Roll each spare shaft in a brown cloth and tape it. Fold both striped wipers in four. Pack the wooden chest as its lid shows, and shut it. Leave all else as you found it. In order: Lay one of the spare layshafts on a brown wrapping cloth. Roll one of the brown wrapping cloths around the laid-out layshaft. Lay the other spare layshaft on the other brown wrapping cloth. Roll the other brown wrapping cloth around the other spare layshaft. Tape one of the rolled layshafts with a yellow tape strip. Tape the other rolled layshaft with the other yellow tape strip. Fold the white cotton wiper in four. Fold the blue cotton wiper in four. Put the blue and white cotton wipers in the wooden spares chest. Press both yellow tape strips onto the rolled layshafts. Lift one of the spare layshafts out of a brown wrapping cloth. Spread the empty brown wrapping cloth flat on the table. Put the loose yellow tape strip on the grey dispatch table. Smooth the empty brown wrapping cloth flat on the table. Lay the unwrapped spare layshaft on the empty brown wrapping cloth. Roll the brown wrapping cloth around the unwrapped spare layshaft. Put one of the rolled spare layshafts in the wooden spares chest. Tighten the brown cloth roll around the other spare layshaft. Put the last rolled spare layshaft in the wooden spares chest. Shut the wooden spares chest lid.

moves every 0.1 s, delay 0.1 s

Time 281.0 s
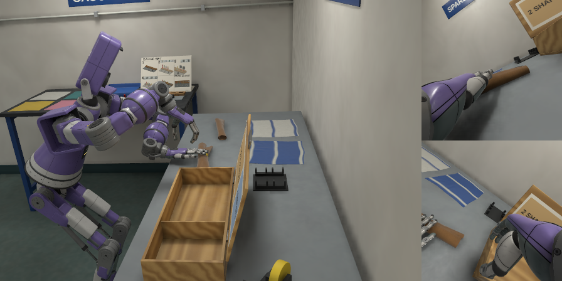C522 R463643618491600501599509488056t515511624i521582625m504582625r488582622e397614563 L463700663553584488415552491030t555396574i527357597m505346601r483355597e424654740

hold
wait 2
L498502500e501498499
L496502500
L494502500
L493502501r498505505
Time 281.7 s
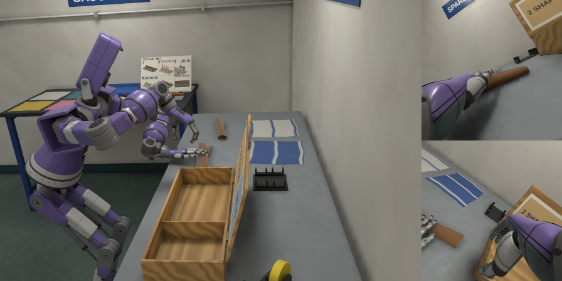C522 R463643618491600501599509488056t515511624i521582625m504582625r488582622e397614563 L462700663553584488415552491029t555396574i527357597m504346602r482355597e424654740

L491502501
L490502501
L489502501r498505506
L489503501
L489504500
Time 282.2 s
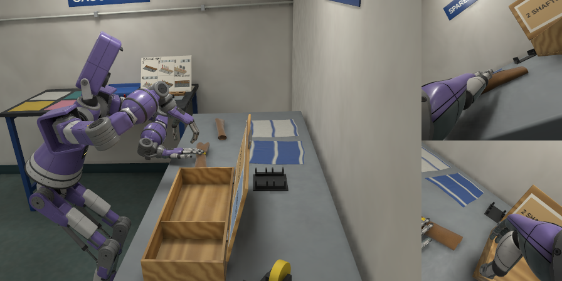C522 R463643618491600501599509488056t515511624i521582625m504582625r488582622e397614563 L458699663553584488415552491029t555396574i527357597m504346602r482354596e424655739

L489504500r498507507e500502498
L489504501
L490504501r499508509
L490505500r499508509
L492505500
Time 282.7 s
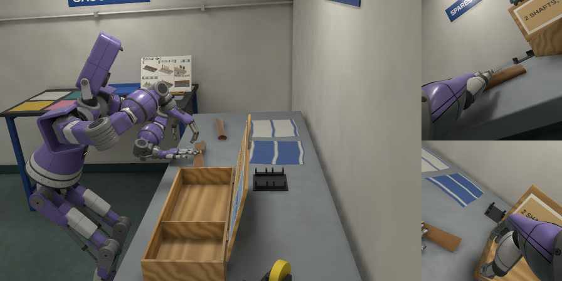C522 R463643618491600501599509488056t515511624i521582625m504582625r488582622e397614563 L452700663553584488415553490030t555396574i527357597m504346601r482353595e424657738

L494505501r499509510
L496505501r499510510
L497504500m500501501
L499504500r499510510
hold
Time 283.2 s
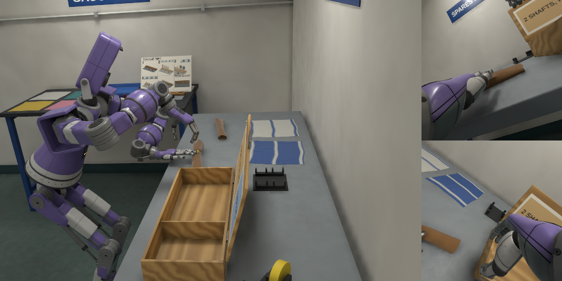C522 R463643618491600501599509488056t515511624i521582625m504582625r488582622e397614563 L450700663554583488416553490029t555396574i527357597m504346602r482355597e423658737

hold
Lr499510510
hold
Lr500510510
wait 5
Lr500511510
hold
hold
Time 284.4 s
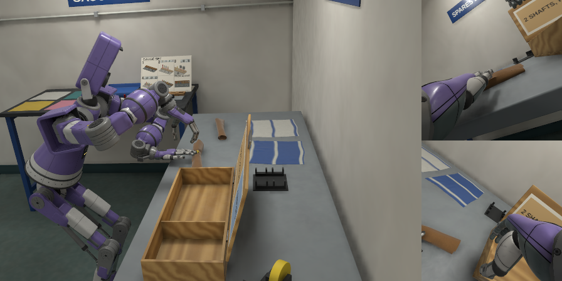C522 R463643618491600501599509488056t515511624i521582625m504582625r488582622e397614563 L450700663554583489416553490029t555396574i527357597m505347602r482355597e423658737

hold
L500503500r500510510
L500501500
L500497500
L500494500
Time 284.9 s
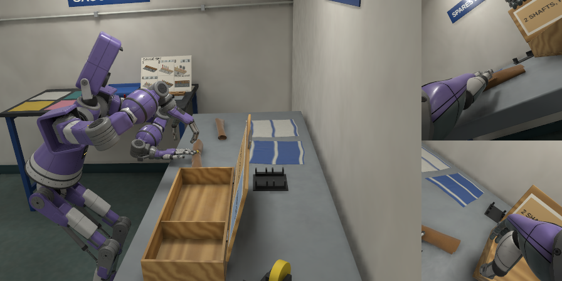C522 R463643618491600501599509488056t515511624i521582625m504582625r488582622e397614563 L450699663554583489416553490029t555396574i527357597m505347602r482357599e423658737

L500492500r500507507e503492502
L500490500r500504505
L502489500r500501502
L504491502r500495496
L504493503
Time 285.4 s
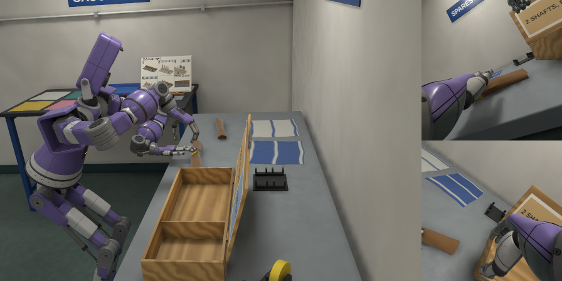C522 R463643618491600501599509488056t515511624i521582625m504582625r488582622e397614563 L450695663552584488415551490029t555396574i527357597m505347602r482363606e424655738

L504496502r501496496
L502498501r501497496
Lr500497496
hold
hold
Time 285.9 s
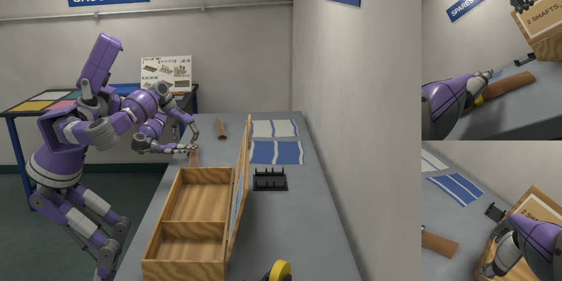C522 R463643618491600501599509488056t515511624i521582625m504582625r488582622e397614563 L451693664552585488415551490029t555396574i527357597m505347602r483358602e424654740

hold
hold
hold
L500501499
L500502498
L500504497
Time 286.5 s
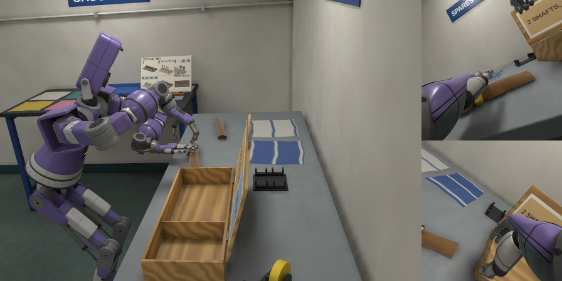C522 R463643618491600501599509488056t515511624i521582625m504582625r488582622e397614563 L451693664552585488415551490029t555396574i527357597m505347602r483358602e424654739

L499505497
L499506497
L500507497
L500508498
L499508499
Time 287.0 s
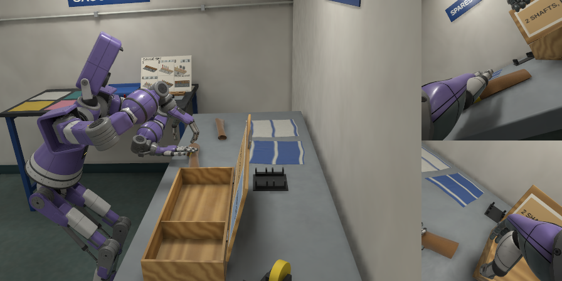C522 R463643618491600501599509488056t515511624i521582625m504582625r488582622e397614563 L451696662552585488415551490029t555396574i527357597m505347602r483358602e424656738

L499508500
L499507500r500497496e500500499
L500506500r500497496
L500505499r499498497
Lr499498497
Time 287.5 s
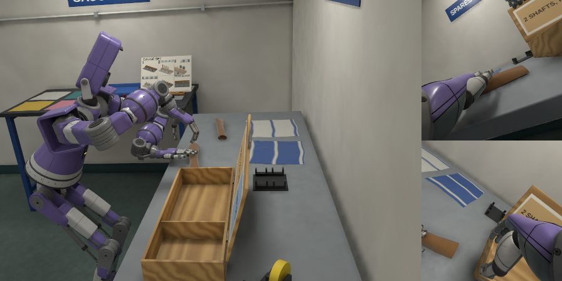C522 R463643618491600501599509488056t515511624i521582625m504582625r488582622e397614563 L451699662553584488415552490029t555396574i527357597m505347602r483355597e424657737

L500503500r498499497
Lr499499497
Lr499500497
L500501500r499499497
L501496500r499499497
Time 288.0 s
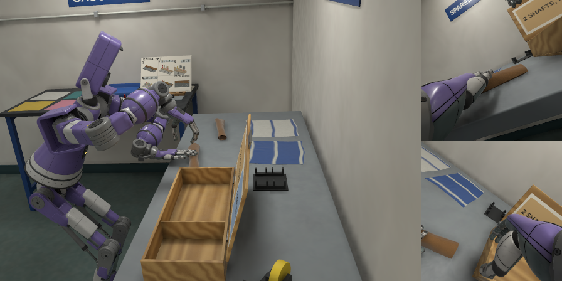C522 R463643618491600501599509488056t515511624i521582625m504582625r488582622e397614563 L451700662552584488415552490029t555396574i527357597m505347602r482352594e424657737

L501490500r499501501
L501483501r500502503
L501478502500501501500r501502504
L502475508502504504500r501502504e503479516
L503474515503507506500e501471528
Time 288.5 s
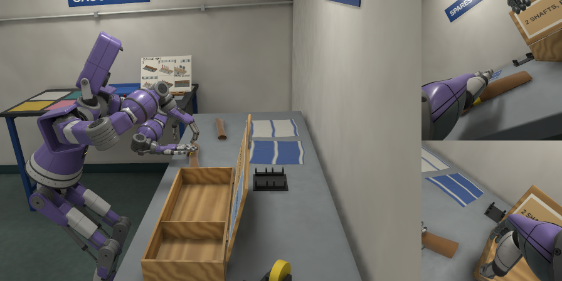C522 R463643618491600501599509488056t515511624i521582625m504582625r488582622e397614563 L451693663551585487414550491029t555396574i527357597m505347602r482353595e424655738

L503477522503508507500e495471537
L502482527503508507500e489473541
L502485529503507506500
L502486530503506505500
L502486530503506505500
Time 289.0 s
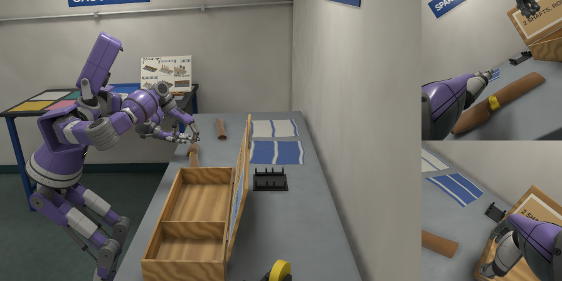C522 R463643618491600501599509488056t515511624i521582625m504582625r488582622e397614563 L452682677538591486408539506029t555396574i527357597m505347602r482355597e418639760

L502487530503506506500
L501487530502506506500
L500486530502506506500
L500484528503507506500e468479531
L500482526504508507500
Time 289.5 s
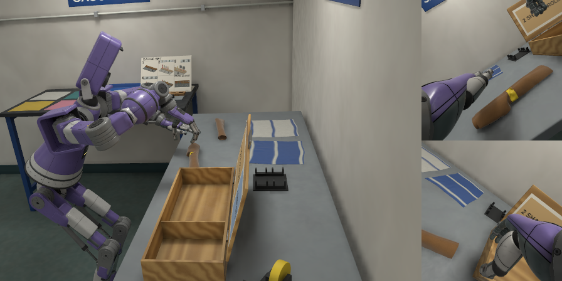C522 R463643618491600501599509488056t515511624i521582625m504582625r488582622e397614563 L451676691528595486406530517029t555396574i527357597m505347602r482355597e405632775

L499479523506508508500
L497479520506508509500
L495478517506508510500
L494478516507508510500
L492477515507508510500
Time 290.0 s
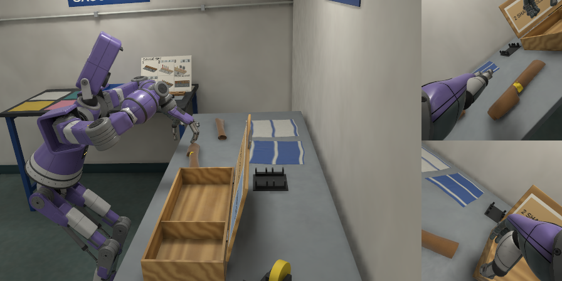C522 R463643618491600501599509488056t515511624i521582625m504582625r488582622e397614563 L448665702511599493407513533029t555396574i527357597m505347602r482355597e393623784

L492478514507508510500
L492478512506507509500
L492481509505507508500
L493486506504505506500
L495490503503503504500
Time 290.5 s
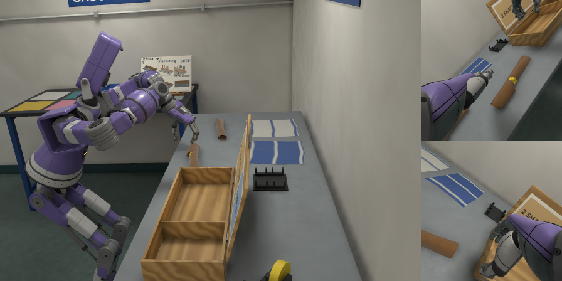C522 R463643618491600501599509488056t515511624i521582625m504582625r488582622e397614563 L443654708495600502411495546029t555396574i527357597m505347602r482355597e390619785

L497495501502502502500
hold
L500500500
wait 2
Rt500497500i500504501m500495498r500499499
Rt500490501i498511501m501482489r500486495
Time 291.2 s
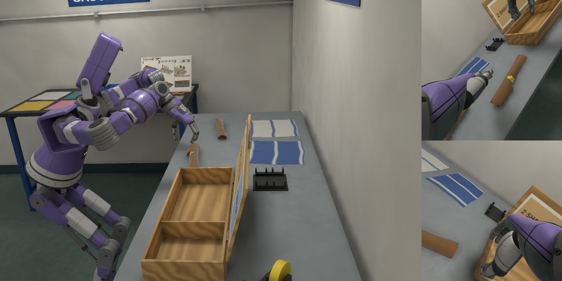C522 R463643618491600501599509488056t515511624i521582625m504582625r488582622e397614563 L442652708492600504413491548029t555396574i527357597m505347602r482355597e391618784

Rt500482500i496518500m501468472r501465478
Rt500481499i495517498m502468460r502462459
Rt500486498i498510498m500481462r502475451
Ri498508498m500492480
Ri498503499m501498493
